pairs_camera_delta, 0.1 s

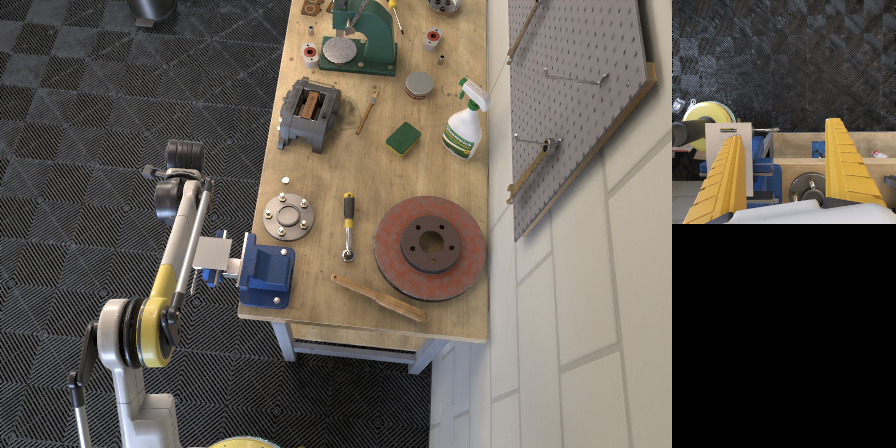R -363 -35 1402, -21 38 90, -7 -92 38, 111. Camera 2350, 1 -40 -92

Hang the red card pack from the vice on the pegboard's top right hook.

position x=+8 y=+18 z=-10 rotation rx=-1.3 ry=-7.4 rz=+5.9 grip=+1
